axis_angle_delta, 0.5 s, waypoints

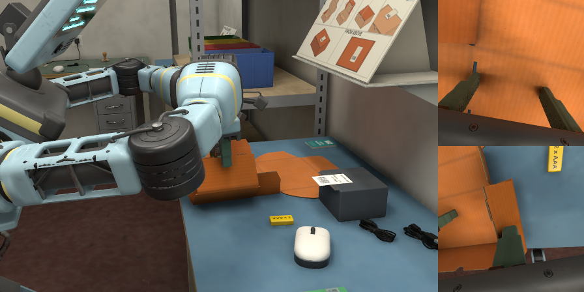R 556 -114 122, 10 13 -99, -4 -99 -14, 0. L 598 100 16, 9 -1 -100, -6 -100 0, 89. Base. Camera 291 -1000 474, 26 91 -32, 96 -28 -3

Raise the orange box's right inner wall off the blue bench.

right position: 0.5 7.1 -0.4; rotation: 1.00 -0.03 -0.01 6.8
left position: 0.0 0.0 -0.7; rotation: -0.89 0.44 0.13 0.5; gripper: 9.0
base: 0.0 0.0 0.0
